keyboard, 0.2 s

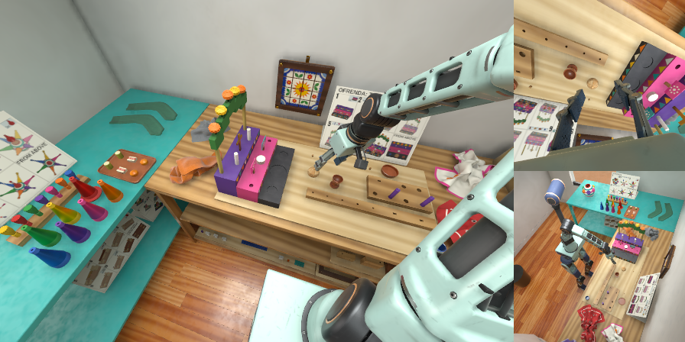R 253 536 454, -9 96 26, -95 0 -32, 69. Base. Camera 752, 0 79 62, 100 0 0

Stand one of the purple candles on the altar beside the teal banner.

> d31 f3 s6 e8
